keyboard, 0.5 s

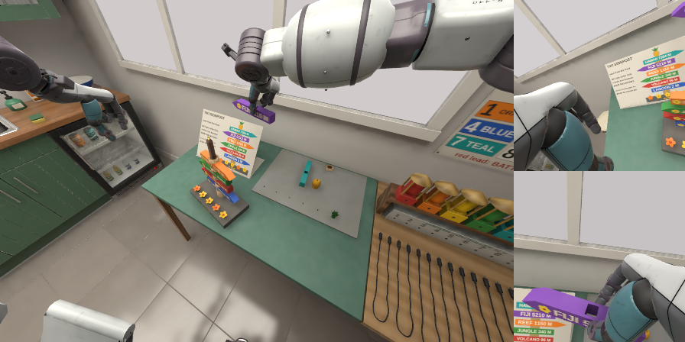R 5 297 623, -26 93 27, 71 -1 70, 11, tips 23 36 153, 25 80 155, 9 56 79. L -456 304 486, 0 100 0, -4 0 -100, 26, tips 22 -26 153, 22 -90 155, 9 -54 92. Base. Head 12 46. Camera 750, 0 71 70, 100 0 0

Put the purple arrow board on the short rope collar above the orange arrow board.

R> a86 f7 s80 q1 x11 L> x1
